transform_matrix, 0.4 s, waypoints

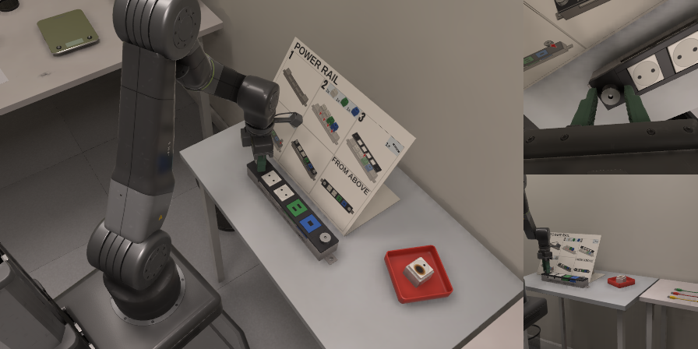R 469 73 63, 0 0 -100, -55 -83 0, 36. Camera -56 -481 1005, 42 44 -80, 72 -69 0
matrix: 0.832 -0.555 -0.004 0.469 -0.555 -0.832 -0.001 0.073 -0.003 0.002 -1.000 0.063; gripper: 0.036

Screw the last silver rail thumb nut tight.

matrix: 0.959 -0.285 -0.002 0.469 -0.285 -0.959 0.002 0.072 -0.003 -0.001 -1.000 0.063; gripper: 0.000
